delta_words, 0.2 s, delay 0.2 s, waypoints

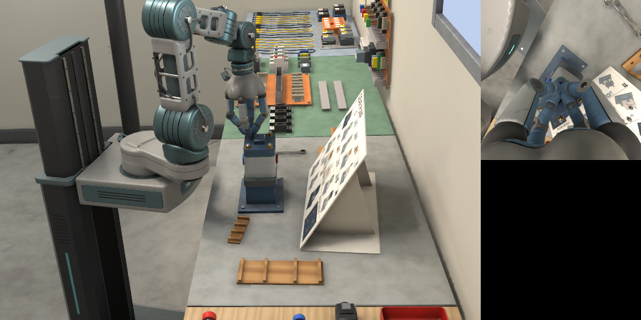R -14 721 1651, 5 100 -7, 98 -6 -21, 5, tips 0 -11 157, 12 0 158, 0 12 158, -12 0 158. Base. Camera 1713, -2 44 90, 100 5 0

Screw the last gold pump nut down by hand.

R down 3 tipaway 2 cw 52 tipright 4 close 5t500502499i496500499m500495497r505500497 B500500501
